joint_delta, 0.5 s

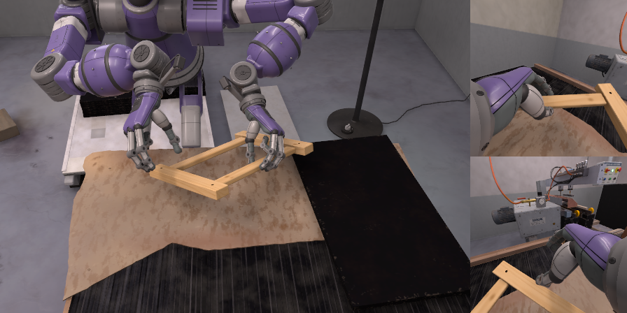R joints 115 1 -68 83 22 -90 112, 654 132 213, 44 45 -78, 82 -55 15, 71, tips 15 3 124, 24 89 125, 6 89 125, -10 40 64. L joints -10 112 27 126 21 -61 156, 580 332 134, 67 -25 -70, -50 -85 -17, 23, tips 9 -33 123, 24 -68 124, 7 -73 124, -10 -41 57. Torso joints 318. Camera 1378 307 839, -76 -2 -65, -3 100 0

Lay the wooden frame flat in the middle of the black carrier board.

R466696586657628584341501t500501500m500501500r500500502 L586408455394607516376485t515470487i498511497m500512496r500498499 T501
